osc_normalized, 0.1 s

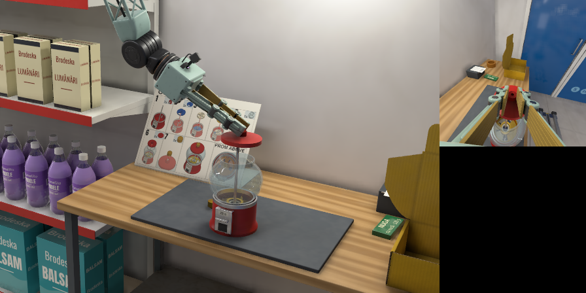R 813 606 320, 84 11 -52, 13 -99 0, 23. Camera 1446 -760 789, -42 84 -33, 89 46 4

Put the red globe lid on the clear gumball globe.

[-0.018, 0.005, -0.013, 0.003, -0.001, 0.003, 1.00]
